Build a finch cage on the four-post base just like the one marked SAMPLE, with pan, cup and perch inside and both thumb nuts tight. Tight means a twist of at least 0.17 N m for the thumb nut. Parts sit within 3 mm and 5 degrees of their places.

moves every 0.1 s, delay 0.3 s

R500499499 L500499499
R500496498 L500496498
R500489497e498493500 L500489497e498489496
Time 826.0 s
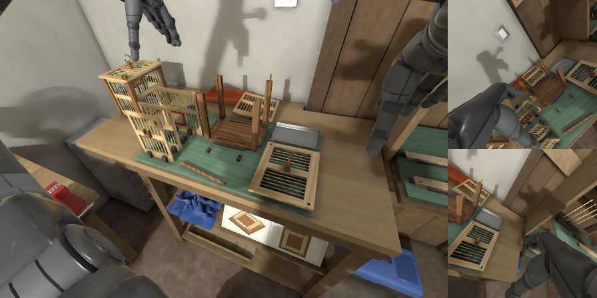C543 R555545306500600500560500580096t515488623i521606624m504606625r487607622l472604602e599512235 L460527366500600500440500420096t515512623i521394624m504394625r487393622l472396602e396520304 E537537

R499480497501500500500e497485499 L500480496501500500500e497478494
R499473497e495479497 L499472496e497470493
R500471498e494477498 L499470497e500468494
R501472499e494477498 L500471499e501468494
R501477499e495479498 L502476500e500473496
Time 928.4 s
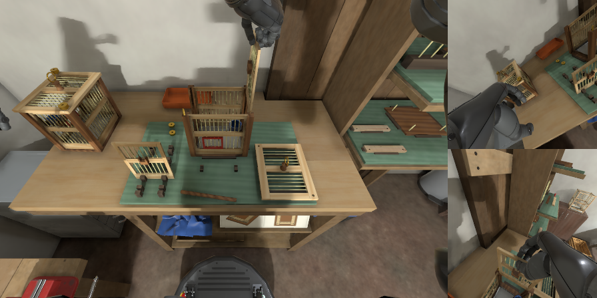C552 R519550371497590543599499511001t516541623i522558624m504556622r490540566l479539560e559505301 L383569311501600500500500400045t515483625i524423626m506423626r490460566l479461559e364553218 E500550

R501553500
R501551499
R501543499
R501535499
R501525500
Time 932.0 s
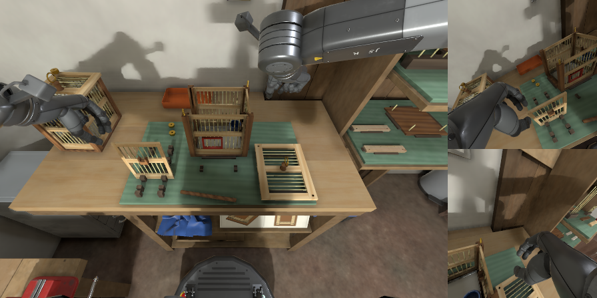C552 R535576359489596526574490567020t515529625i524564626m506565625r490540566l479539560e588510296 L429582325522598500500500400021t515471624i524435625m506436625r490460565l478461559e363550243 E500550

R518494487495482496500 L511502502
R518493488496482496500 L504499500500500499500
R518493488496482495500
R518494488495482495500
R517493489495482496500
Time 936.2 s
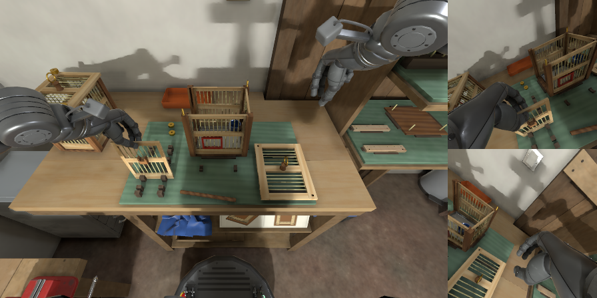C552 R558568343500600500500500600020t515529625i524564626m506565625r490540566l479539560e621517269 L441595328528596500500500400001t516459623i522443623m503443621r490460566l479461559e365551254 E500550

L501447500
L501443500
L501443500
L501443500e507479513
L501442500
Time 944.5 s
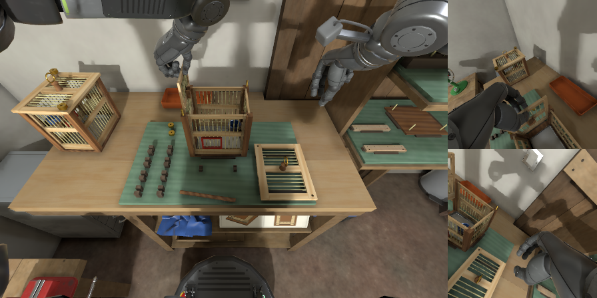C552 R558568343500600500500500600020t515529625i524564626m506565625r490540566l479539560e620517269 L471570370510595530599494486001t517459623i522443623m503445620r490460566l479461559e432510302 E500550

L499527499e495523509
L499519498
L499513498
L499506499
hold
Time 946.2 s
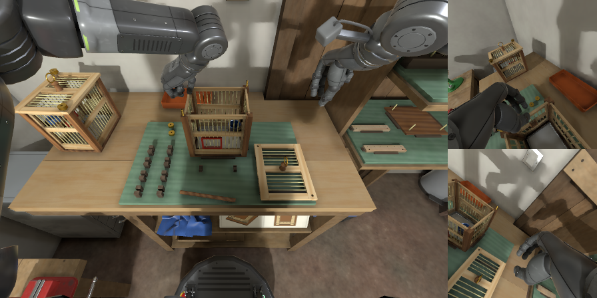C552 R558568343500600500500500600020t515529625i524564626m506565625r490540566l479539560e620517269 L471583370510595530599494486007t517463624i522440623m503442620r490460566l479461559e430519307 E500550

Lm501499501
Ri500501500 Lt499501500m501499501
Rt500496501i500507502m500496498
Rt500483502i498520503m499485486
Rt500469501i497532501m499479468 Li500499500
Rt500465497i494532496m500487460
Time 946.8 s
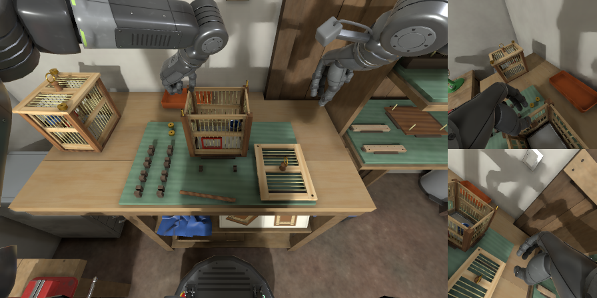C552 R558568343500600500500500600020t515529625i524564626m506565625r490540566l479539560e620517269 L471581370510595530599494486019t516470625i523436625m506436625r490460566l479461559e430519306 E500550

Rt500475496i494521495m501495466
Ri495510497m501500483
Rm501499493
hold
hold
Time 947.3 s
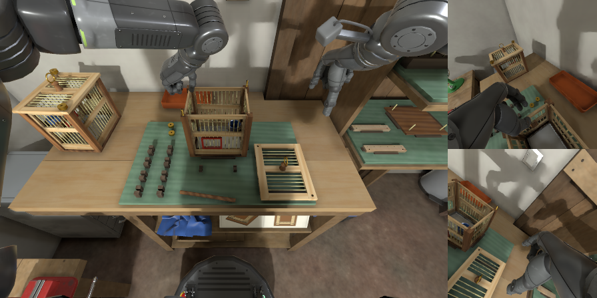C552 R558568343500600500500500600064t515493624i518600626m506544582r490540566l479539560e620517269 L471581370510595530599494486020t515470624i523435625m506436625r490460566l479461559e430519306 E500550

hold
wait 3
R489508494t500509501i499490502 L494497496499504501500
R478518489500501499500t500514501i499484501 L489496493499509502500
R469526485500502499500t500514499i500484497 L484494490499514503500e479490490
R463530484500502500500t500511494i500488491 L482494489498517503500
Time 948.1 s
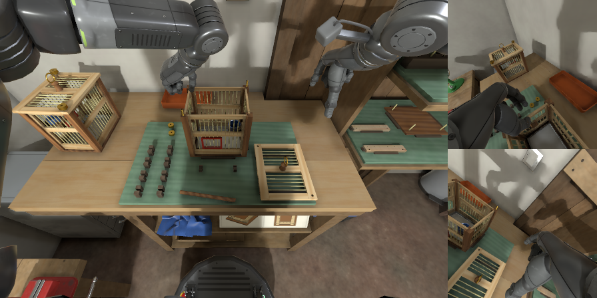C552 R557569343499600500500500600070t515488623i515605624m507543575r490540566l479539560e620517269 L471581370510595530599494485020t515470624i523435625m506436625r490460566l479461559e430519306 E500550

R461533482500502500500t500512487i501489484e475494528 L482493488498518504500
R462533482500502500500t501511485i501490487e470495531 L482493488498518504500
R463533482500503500500t501509488i502490492e467498533 L483493488497518504500
R462534482t501511494i501490498 L482493488497518504500
R462533482500502500500t501510498i501494500 L482494487498518504500
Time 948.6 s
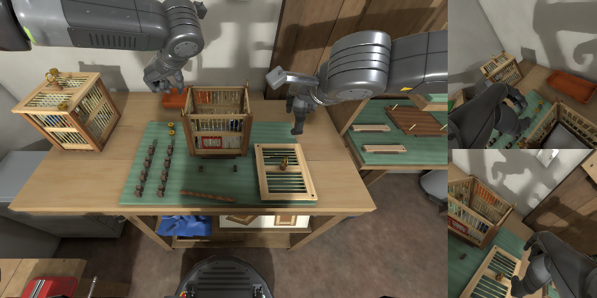C552 R541584335501600500503500600035t515511615i515579612m507543575r490540566l479539560e612515280 L463578365511596524591499459020t515470624i523435625m506436625r490460566l479461559e418515301 E500550

R462533482500503501500t501505500i501495500 L482493488498518503500
R462532482500503501500t500504500i500499500 L483493488498517503500
R462533482500502500500t499497500i500497499m500500499l500500499 L483493488498518504500
R463533483500502500500t500498500i500498500l500501500 L484493487498518504500e475501479
R463534482500503500500t501503500l500500501e450532524 L483493487498518504500e475502478
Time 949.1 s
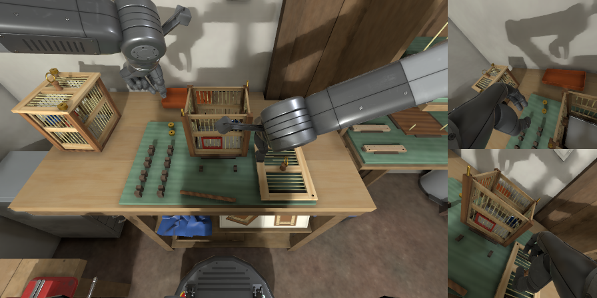C552 R521602326500600500508500600016t517524607i517568608m507543575r490540566l479539560e592517298 L454575358511598516573502432020t515470624i523435625m506436625r490460566l479461559e403513293 E500550

R463534482l500500501e453540521 L484493487497518504500e475504478
R464533482500502500500t500501499i500498499e453540516 L484494488497518504500
R465532483500502500500t500503498i501495498m500500499r500501499l500500498 L484494488498518504500
R468529484501502501500t500500499i500499500m500500501r500501500l500500499 L485493488498518504500
R475523487501502501500t500504499i500498499m500500499r500500499e470530502 L485492487498518504500
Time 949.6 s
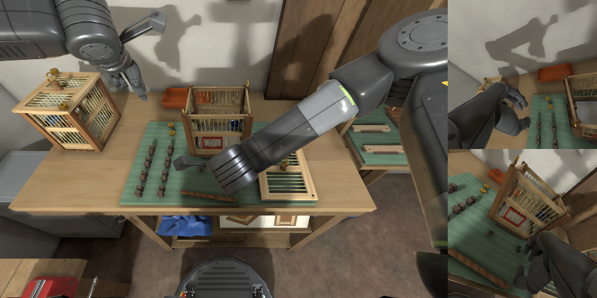C552 R501620317501600500512500599012t517527607i517566608m507543574r490540566l479539560e567532312 L445572352508599508547503412020t515470624i523435625m506436625r490460566l479461559e390515282 E500550

R484516491t500500501i499503501m499501501r500500501e485530501 L485493487498518504500
R492507495l501500501e494520500 L486493488498517503500
R498502498m500500501 L488494490498515503500
R501499500500500500500i500501500 L491495492498512503500
L493497494499508502500
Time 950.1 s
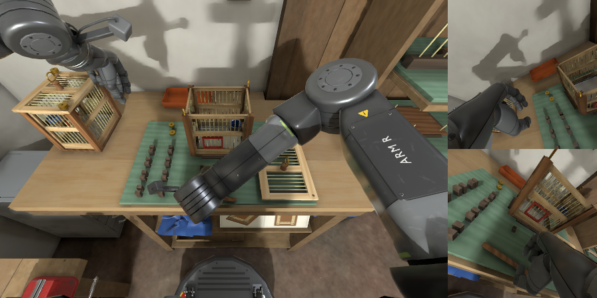C552 R488633311500600500516500599011t517529606i517565607m506544574r490540566l479539559e549550314 L436569345503600502513502401020t515470624i523435625m506436625r490460566l479461559e377521268 E500550

L497497497499504501500
hold
L501499499
hold
R501501499
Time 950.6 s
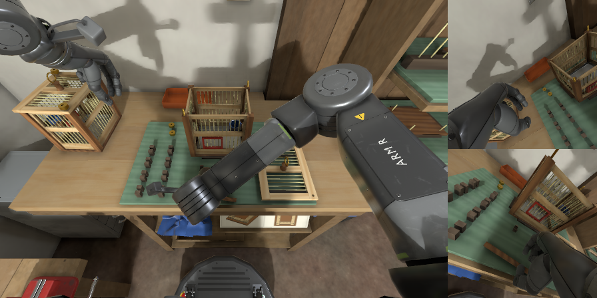C552 R488633311500600500516500599011t517528606i517566608m506543574r490540566l479539560e549551314 L433568343500600500500500400020t515470624i523435625m506436625r490460566l479461559e375524265 E500550

R502509499e502514500
R503517498e506525500
R503519499e504525499
R501516499
R501509499
R500502499
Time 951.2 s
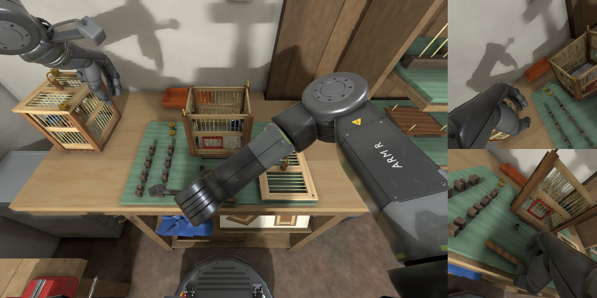C552 R488637311500600500516500599011t517528606i517566608m506543574r490540566l479539560e550556314 L432568343500600500500500400020t515470624i523435625m506436625r490460566l479461559e375524265 E500550

hold
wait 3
R501500499
hold
R501500499
R501500500
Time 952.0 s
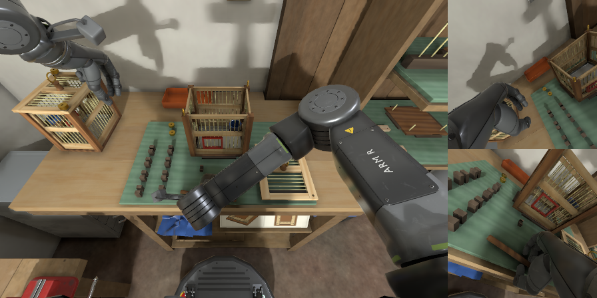C552 R488641311500600500516500599011t517528606i517566608m506543574r490540566l479539560e550560314 L432568343500600500500500400020t515470624i523435625m506436625r490460566l479461559e374524265 E500550

hold
R501500499
hold
hold
hold
Rt500505500i500495500
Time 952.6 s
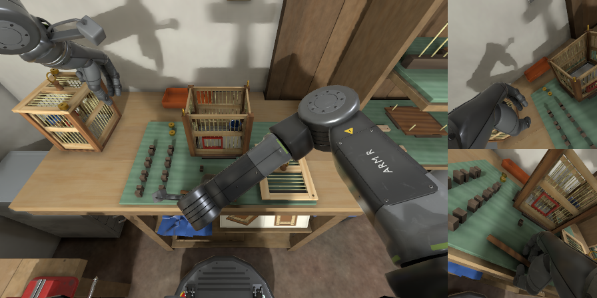C552 R488642311500600500516500599011t517528606i517566608m506543574r490540566l479539560e550560314 L432568343500600500500500400020t515470624i523435625m506436625r490460566l479461559e374524265 E500550

hold
Ri500495500
Ri500495500
Ri500495500
Rt500502500i500495500
Rt500503500i500499500
Rt500500499i500499499
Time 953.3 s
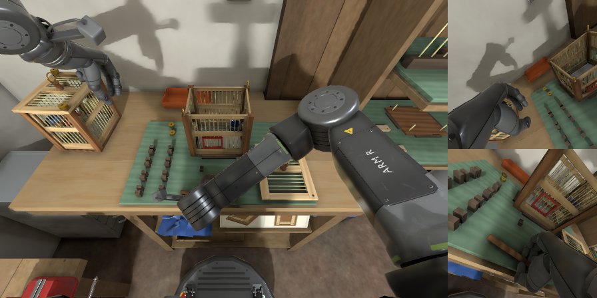C552 R488642311500600500516500599003t517533606i518560608m506543574r490540566l479539560e550560314 L432568343500600500500500400020t515470624i523435625m506436625r490460566l479461559e374524265 E500550

R501500499t501502498i501496498m500500497r500500497l500500498
R501501500
Rt501503499i501496498m500500497r500500497l500500497
R501501499t500503499m500500497r500500497
Rm500500497r500500497l501501498
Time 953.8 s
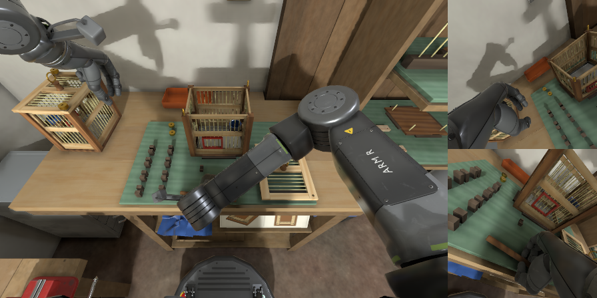C552 R488642311500600500516500599002t517534606i518557608m507543574r490540566l479539559e550561314 L432568343500600500500500400020t515470624i523435625m506436625r490460566l479461559e374524265 E500550

R501500499i500496499m500500497r500500497l501501498
hold
Rm500500497r500501497l500500498
hold
hold
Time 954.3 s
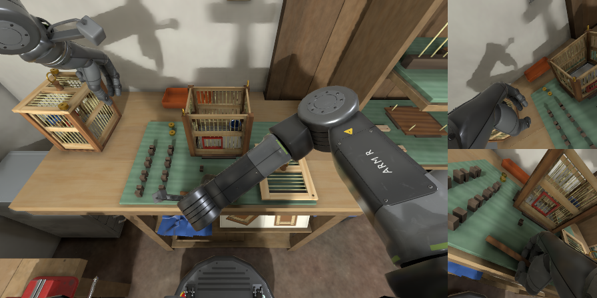C552 R488642311500600500516500599001t517534606i519557607m507543568r490540561l479540555e550561314 L432568343500600500500500400020t515470624i523435625m506436625r490460566l479461559e374524265 E500550

R501487499m500501498r499501499l500501499
R501471499
R501456500
R501448500
R501443500
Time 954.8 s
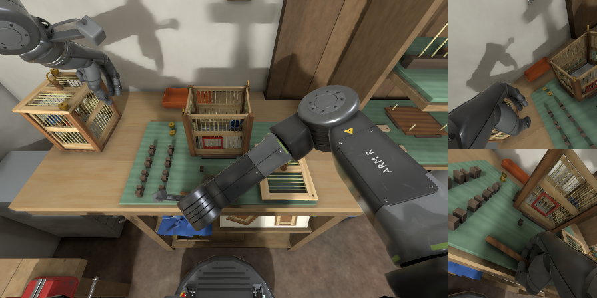C552 R488641311500600500516500599001t517534606i518557608m507544565r490541558l479540553e550560314 L432568343500600500500500400020t515470624i523435625m506436625r490460566l479461559e374524265 E500550

R501443499
R501445499
R501444499
R501444500
R502445503e508458489
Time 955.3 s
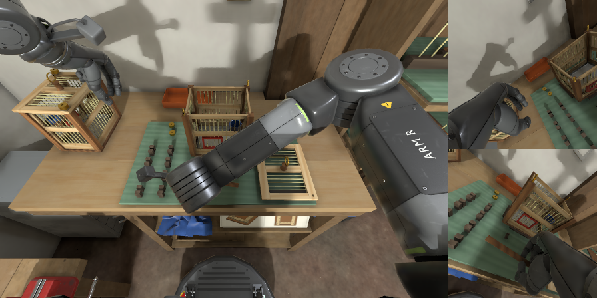C552 R488615311500600500516500599001t517534606i518557608m507544564r490542558l478541553e554543314 L432568343500600500500500400020t515470624i523435625m506436625r490460566l479461559e374524265 E500550

R503449514500501500500e511461488
R504456527500502500500e514473490
R506472539500502500500
R508485549500502500500
R509494554500503500500
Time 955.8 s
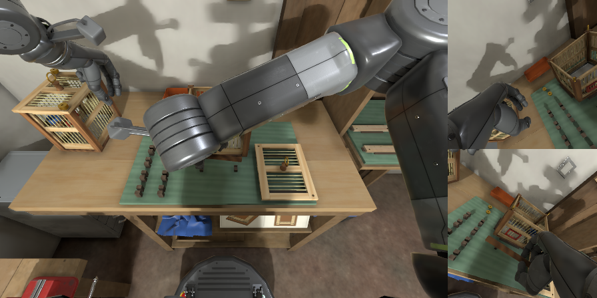C552 R489586314500600500516500599001t517534606i518557608m507544564r490542558l478541553e560524310 L432568343500600500500500400020t515470624i523435625m506436625r490460566l479461559e374524265 E500550

R509499554500503500500
R508500554501503501500
R508500554501502501500e501515505
R509501554501503500500e496517506
R509504552501503500500e491513505
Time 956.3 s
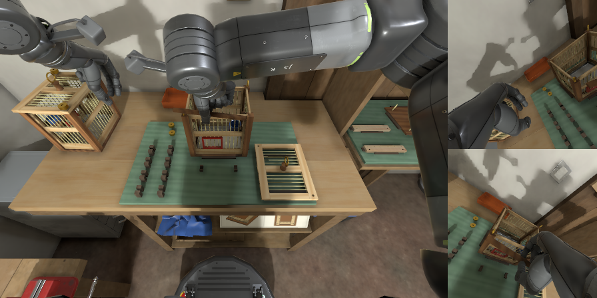C552 R492578338501600499521501598001t517534606i518557608m507544564r490542558l478541553e566523309 L432568343500600500500500400020t515470624i523435625m506436625r490460566l479461559e374524264 E500550

R507515544501502500500e490514505
R505526532501501500500
R502528517
R501523505
R501512499
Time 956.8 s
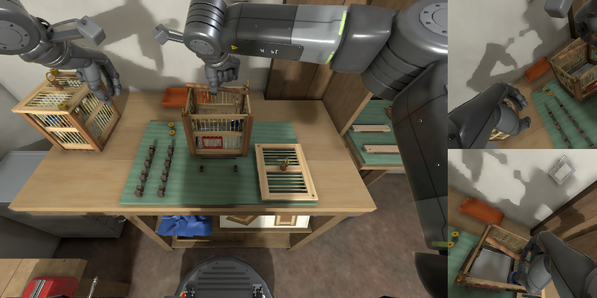C552 R496581365500600499525501597001t517534606i518557608m507544564r490542558l478541553e564530311 L432568343500600500500500400020t515470624i523435625m506436625r490460566l479461559e374524264 E500550

hold
R501500499
hold
R501501499500501500500i501496497
R501508500500502500500
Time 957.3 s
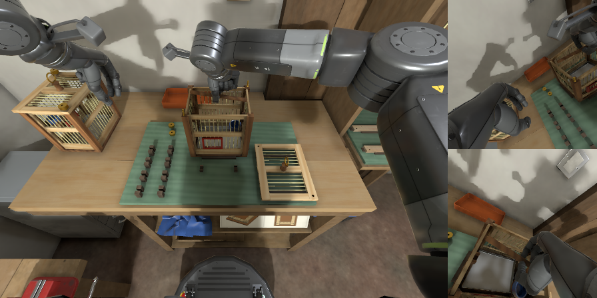C552 R496590370500600500525500597001t517534606i518557608m507544564r490542558l478541553e562536313 L432568343500600500500500400020t515470624i523435625m506436625r490460566l479461559e374524264 E500550

R500515500500503501500
R500520499500498501500
R500520499501492500500
R501518499501489500500
R502515499500488500500
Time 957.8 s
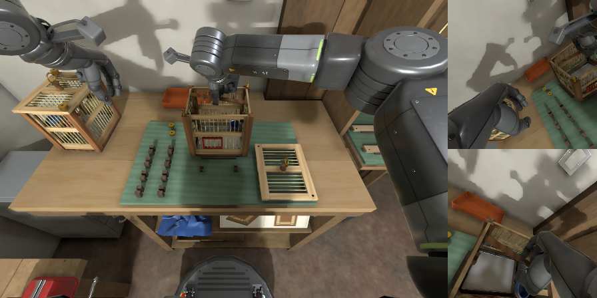C552 R496594371500600499528500596001t517534606i519556608m507544564r490542558l478541553e562538313 L432568343500600500500500400020t515470624i523435625m506436625r490460566l479461559e374524264 E500550

R502513499500488500500
R501513499500489501500
R500512499500493501500
R501512499
R501511499500499500500
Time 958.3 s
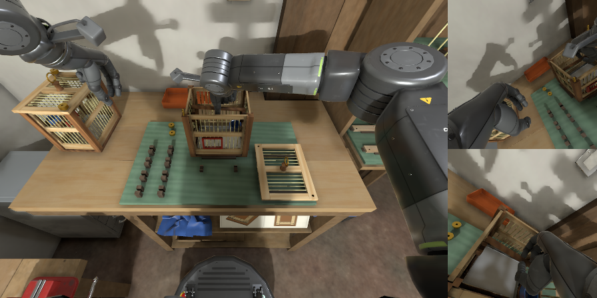C552 R496604371500600500510500599001t517534606i519556608m507544564r490542558l478541553e566542313 L432568343500600500500500400020t515470624i523435625m506436625r490460566l479461559e374524264 E500550

R501510499
R501505499
hold
hold
hold
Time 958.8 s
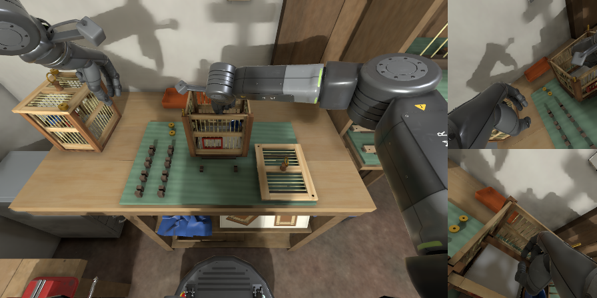C552 R496610371500600500503500600001t517534606i519556608m507544564r490542558l478541553e567546314 L432568343500600500500500400020t515470624i523435625m506436625r490460566l479461559e374524264 E500550

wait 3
R500498498
hold
hold
R501499499
Rt500501500i500498499
Rt500501500i500499500
Rt500499500i500501500
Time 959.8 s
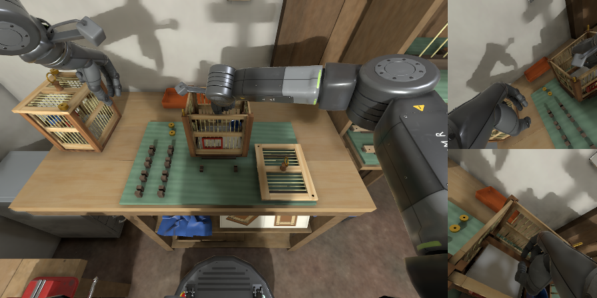C552 R496611370500600500503500600001t517534606i519556608m507544564r490542558l478541553e567546314 L432568343500600500500500400020t515470624i523435625m506436625r490460566l479461559e374524264 E500550

Rt500498500i500502500
Rt500497500i500502499
Rt500497501i500503500
Rt500495500i499507500m500499504r500500502l500499502
Rt500497500m500500506l500499504
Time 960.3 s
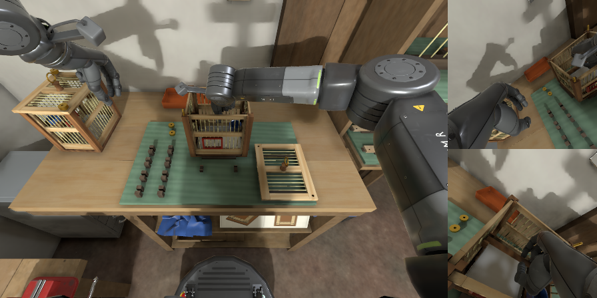C552 R496611370500600500503500600004t517533606i518558608m507544564r490542558l478541553e567546314 L432568343500600500500500400020t515470624i523435625m506436625r490460566l479461559e374524264 E500550

Rm500500506r500499506
Rm500500506l500500503
R501493499r500499505
R501482499r500500502l501500502
R501468499m500500501r500500502
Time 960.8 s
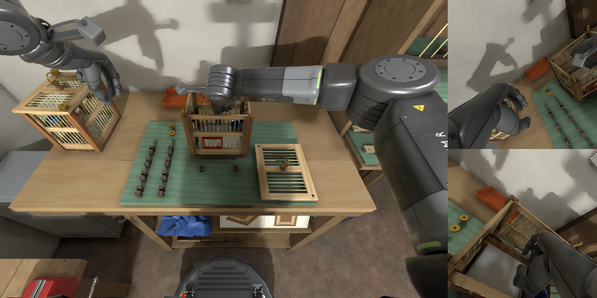C552 R496611370500600500503500600012t517528607i517565608m507544570r490541562l478540556e567546314 L432568343500600500500500400020t515470624i523435625m506436625r490460566l479461559e374524264 E500550

R502456499
R501451499l500499501
R501453499
R501460499
R501470499
